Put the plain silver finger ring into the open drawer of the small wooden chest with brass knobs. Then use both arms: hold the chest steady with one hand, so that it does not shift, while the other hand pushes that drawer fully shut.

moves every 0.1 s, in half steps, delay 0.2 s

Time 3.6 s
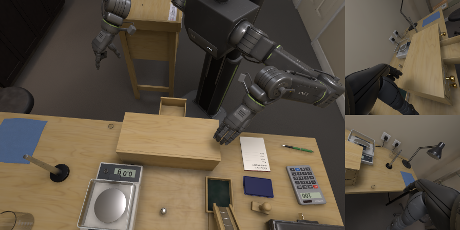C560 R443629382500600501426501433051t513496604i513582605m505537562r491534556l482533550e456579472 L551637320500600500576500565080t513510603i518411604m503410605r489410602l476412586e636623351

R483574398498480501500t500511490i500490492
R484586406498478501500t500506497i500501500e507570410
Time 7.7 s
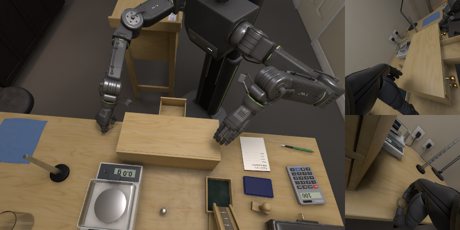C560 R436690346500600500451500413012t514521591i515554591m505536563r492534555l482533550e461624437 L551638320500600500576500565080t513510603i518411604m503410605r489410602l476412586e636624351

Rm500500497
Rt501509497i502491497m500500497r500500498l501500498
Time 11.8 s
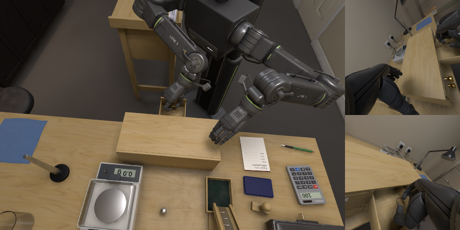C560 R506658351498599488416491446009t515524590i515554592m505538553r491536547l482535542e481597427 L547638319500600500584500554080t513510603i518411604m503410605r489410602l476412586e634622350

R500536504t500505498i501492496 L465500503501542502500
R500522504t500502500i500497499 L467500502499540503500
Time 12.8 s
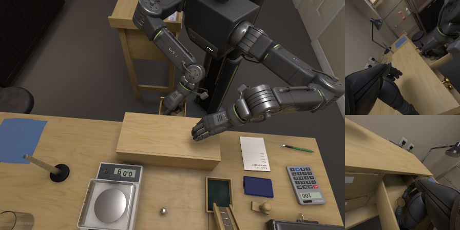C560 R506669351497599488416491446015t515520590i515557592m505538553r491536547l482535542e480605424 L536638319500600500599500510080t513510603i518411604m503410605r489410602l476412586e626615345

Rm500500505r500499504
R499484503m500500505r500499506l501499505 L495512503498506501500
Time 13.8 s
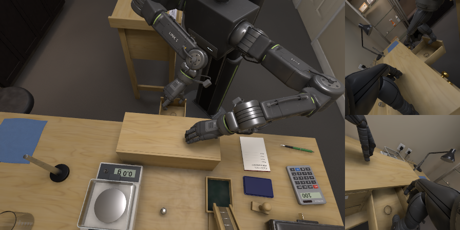C560 R506652354496599487420489441043t513503600i512579602m505537562r491534555l482533550e478590432 L531650318499600500600501492080t513510603i518411604m503410605r489410602l476412586e623614343

R499502596495456516500t500495499e470442568
R499514593497458515500i500503499e489434565
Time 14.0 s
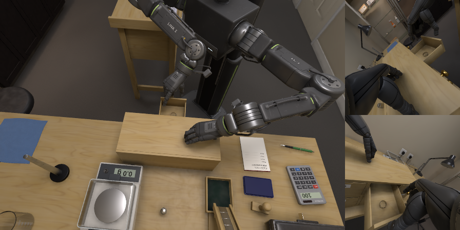C560 R506650362494599484428485432055t513493604i512585605m505537562r491534555l482533550e474586437 L531650318498600500600502492080t513510603i518411604m502410605r489410602l476412586e623614343

R500528586498462513500e491452552 L501508502m502500501
R499546566498470510500e491484525
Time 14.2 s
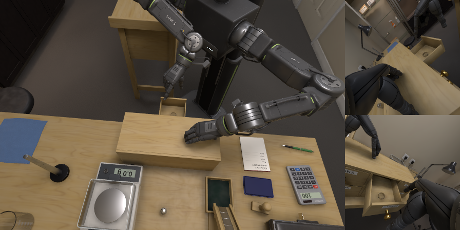C560 R506650369491598481438480424060t513490603i512589604m505537562r491534555l482533550e472581443 L531650318498600500600502492080t512511603i518411604m502411605r489410602l476412586e623614343

R499562537
R497560499 Lm502500501
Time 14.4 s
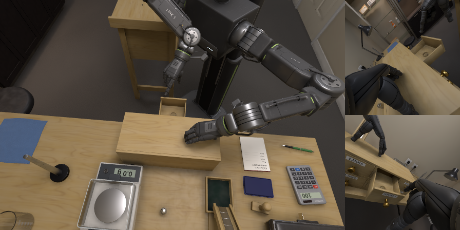C560 R506651375489597479445477419060t513490603i512588604m505537562r491534555l482533550e472579446 L531651318498600500600502492080t512511603i518411604m502411605r489410602l476412586e623614343

R496542463
R495522439e505538466
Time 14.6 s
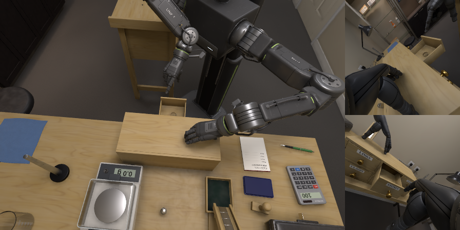C560 R506658379489597478452475416060t513490603i512589604m505537562r491534555l482533550e470581445 L531651318498600499600502492080t513511603i518411604m503410605r489410602l476412586e623614343

R496508428e504538469
R494500424i501501500e495552469
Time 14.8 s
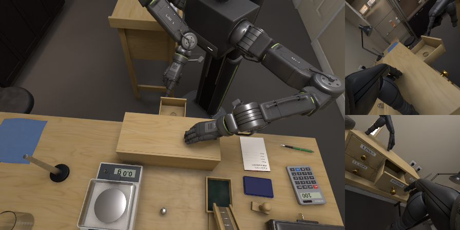C560 R506661377489597479452476416060t513490603i512589604m505537562r491534555l482533550e471582443 L531651318498600499600502492080t513511603i518411604m503410605r489410602l476412586e623614343

R494498424e489564470
R494498433e488566473
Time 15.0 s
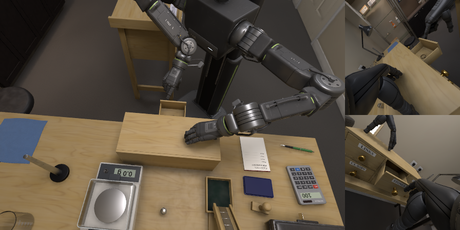C560 R505662371489597479452476415060t513490603i512588604m505537562r491534555l482533550e471585440 L531651318497600499600503492080t513511603i518411604m503410605r489410602l476412586e623614343

R494500446e492556477 Lm502500502
R495498457e495544482
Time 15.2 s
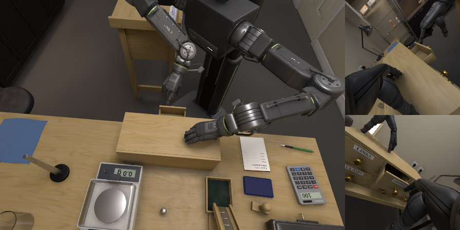C560 R505662364489597479452476415060t513490603i513589604m505537562r491534555l482533550e470590438 L531651318497600499600502492080t513511603i518411604m503410605r489410602l476412586e623614343

R496498466e499536485 L500508504
R498498474e499526489
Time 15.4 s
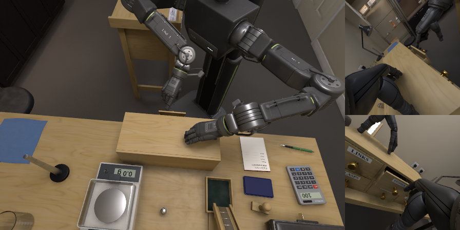C560 R505662358489597479452476415060t513490603i513589604m505537562r491534555l482533550e469597435 L531650318497600499600503492080t513511603i518411604m503410605r489410602l476412586e623614343

R497500486e501516493
Re500508496
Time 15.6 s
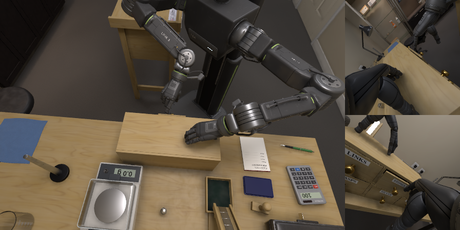C560 R504662355489597479452476415060t513490603i513589604m505537562r491534555l482533550e469599434 L531650318497600499600503493080t513511603i518411604m503410606r489410602l476412586e623614343

Ri500502499 Lm501499500
Lt500499500
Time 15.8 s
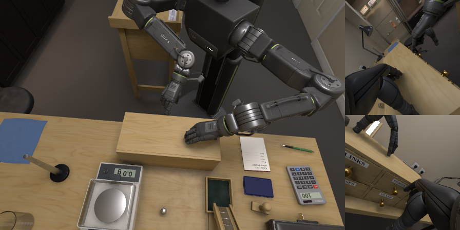C560 R504662354489597479452476415060t513490603i513588604m505537562r491534555l482533550e469600434 L531650318497600499600503493080t513511603i518411604m503411606r489410602l476412586e623614343

hold
hold
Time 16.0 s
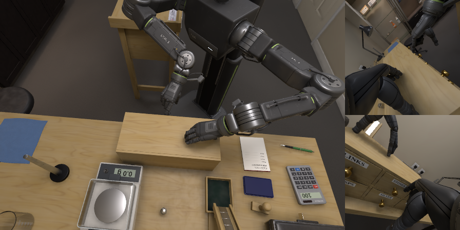C560 R504662353489597479452476416060t513490603i513587604m505537562r491534555l482533550e469600434 L531650318497600499600503493080t513511603i518411604m503411606r489410602l476412586e623614343

Ri501505498
hold
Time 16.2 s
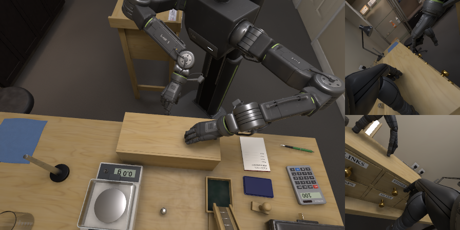C560 R504662353489597479452476416059t513490603i513586605m505537562r491534555l482533550e469600434 L531650318497600499600503493080t513511603i518411604m503410605r489410602l476412586e623614343

R498500501i500504499 Lm502499500
hold
Ri500504498
Ri500505498
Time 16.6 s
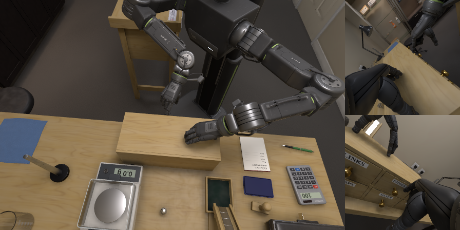C560 R504662353489597479452476416059t513490603i513587605m505537562r491534555l482533550e469600434 L531651318497600499600503493080t513511603i518411604m503410605r489410602l476412586e623614343

Lt500498500
Lm502500501
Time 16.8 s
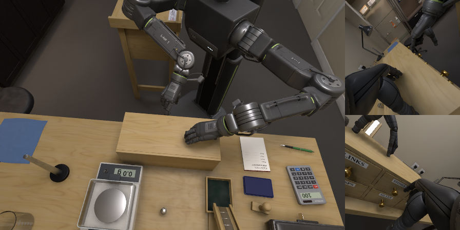C560 R504662353489597479452476416060t513490603i513587604m505537562r491534555l482533550e469600434 L531651318497600499600503493080t513511603i518411604m503410605r489410602l476412586e623614343

Lt500497500
Ri501505498 Lt500497501
Lt500496501
Ri501506498
Lt501495501
Lm502500501
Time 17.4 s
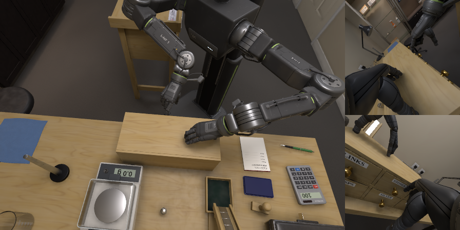C560 R504662353489597479452476416060t513490603i513588604m505537562r491534555l482533550e469600434 L531651318498600499600502493080t513509603i518411604m503410605r489410602l476412586e623614343

Ri501505498 Lt501496501
Ri501504498 Lt501497501
hold
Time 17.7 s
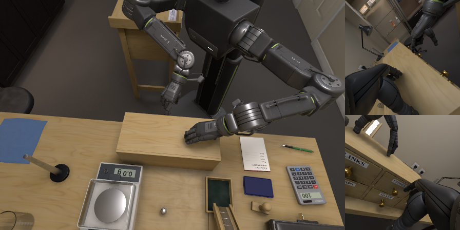C560 R504662353489597479452476416060t513490603i513588604m505537562r491534555l482533550e469600434 L532650318498600499600502493080t513508603i518411604m503410605r489410602l476412586e623614343

Ri501503499
Ri501502499
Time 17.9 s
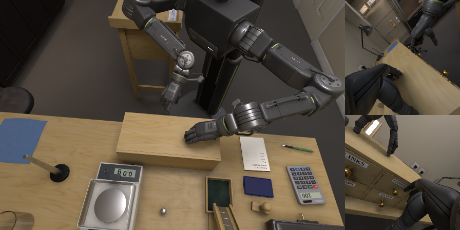C560 R504662353489597479452476416060t513490603i513588604m505537562r491534555l482533550e469600434 L531650318498600499600502493080t513508603i518411604m503410605r489410602l476412586e623614343

Ri501500500 Lt501498500m502500501
Ri501499500
Ri500497501
Ri500496502
Ri500500501
Ri500503500 Lm502501501
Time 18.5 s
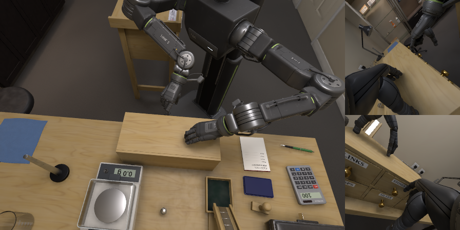C560 R504662353489597479452476416059t513490603i514586604m505537562r491534555l482533550e469600434 L531650318498600499600502492080t513508603i518411604m504410605r489410602l476412586e623614343

Ri500504499 Lt500498501
hold
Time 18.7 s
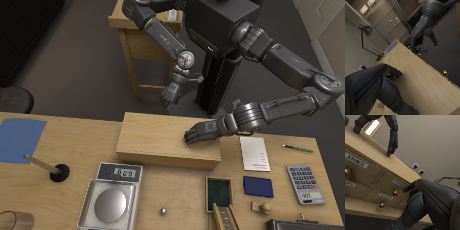C560 R504662353489597479452476416059t513490603i513585605m505537562r491534555l482533550e469600434 L531650318498600499600502492080t513508603i518411604m504410605r489410602l476412586e623614343

Ri500504499
L500508504
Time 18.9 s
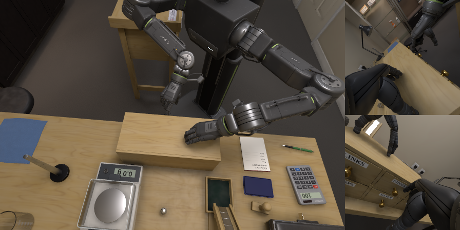C560 R504662353489597479452476415059t513490603i513586605m505537562r491534555l482533550e469600434 L531650318498600499600502493080t513508603i518411604m504410605r489410602l476412586e623614343

Ri500505498
Ri499505498 Lt500498500
hold
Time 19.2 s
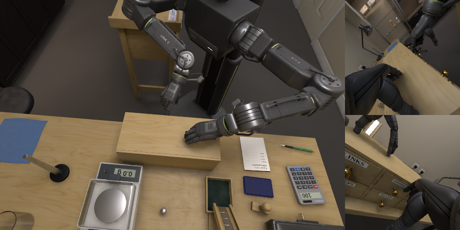C560 R504662353489597479452476416059t513490603i513587605m505537562r491534555l482533550e469600434 L531650318498600499600502493080t513508603i518411604m504410605r489410602l476412586e623614343

Ri500505498
Ri500506498 Lt500499500m501500501
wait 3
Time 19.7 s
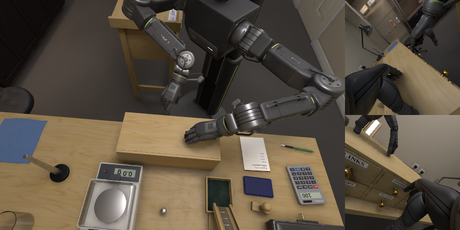C560 R504662353489597479452476416060t513490603i512588604m505537562r491534555l482533550e469600434 L531650318498600499600502493080t513507603i518411604m503410605r489410602l476412586e623614343

Ri501506497
hold
Ri501507497
hold
Lm502500501
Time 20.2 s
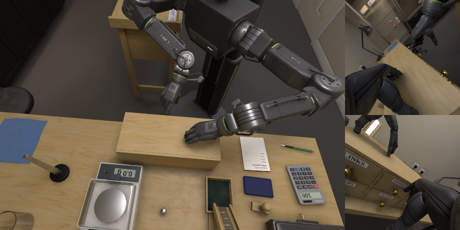C560 R504662353489597479452476416060t513490603i512587604m505537562r491534555l482533550e469600434 L531650318497600499600503493080t513508603i518411604m503410606r489410602l476412586e623614343

Ri501508496
hold
Lm502500500
Ri502509496
hold
Ri502510496
hold
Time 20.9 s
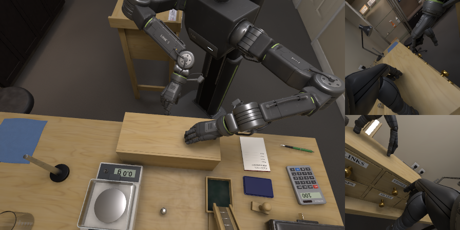C560 R504662353489597479452476416060t513490603i513588604m505537562r491534555l482533550e469600434 L531650318498600499600502493080t513508603i518411604m503410605r489410602l476412586e623614343

hold
Ri502510496 Lt501499500
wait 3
Ri502510495
Lm502501501
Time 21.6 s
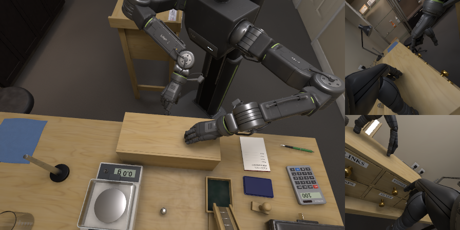C560 R504662354489597479452476416060t513490603i513588604m505537562r491534555l482533550e469600434 L531650318498600499600502492080t513508603i518411604m503410605r489410602l476412586e623614343

hold
hold
Ri502511495
hold
Lm503501502
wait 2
Ri502512494 Lt500501501
Lt500503501
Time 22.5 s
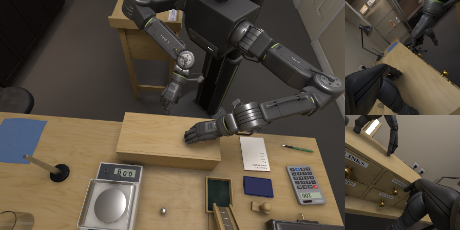C560 R504662354489597479452476416060t513490603i513588604m505537562r491534555l482533550e469600434 L531650318497600499600502493080t513507603i518411604m503410606r489410602l476412586e623614343

Lm502501500
Lt500502499
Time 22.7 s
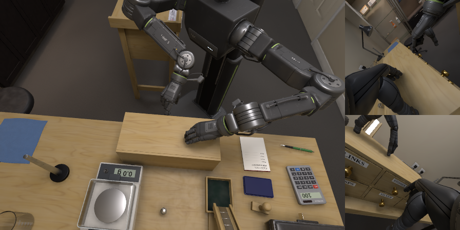C560 R504662354489597479452476416060t513490603i513588604m505537562r491534555l482533550e469600434 L531650318497600499600503493080t513507603i518411604m504410606r489410602l476412586e623614343

hold
hold
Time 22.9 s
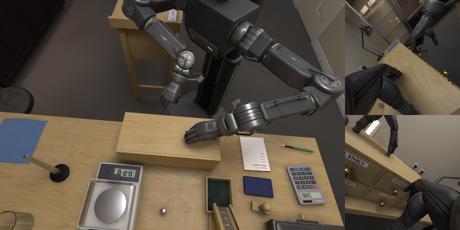C560 R504662354489597479452476416060t513490603i513588604m505537562r491534555l482533550e469600434 L531650318497600499600503493080t513510603i518411604m504411606r489410602l476412586e623614343

Lt499500500
hold
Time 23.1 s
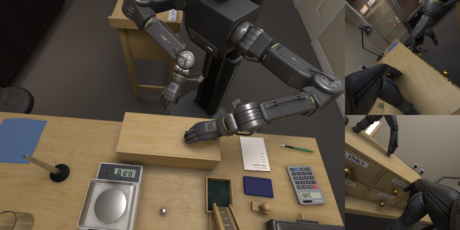C560 R504662354489597479452476416060t513490603i513588604m505537562r491534555l482533550e469600434 L531650318497600499600503493080t513511603i518411604m503411605r489410602l476412586e623614343

Ri503513494
hold
R499490512e492504506 L500494504
R501476531e485488519 L500472504
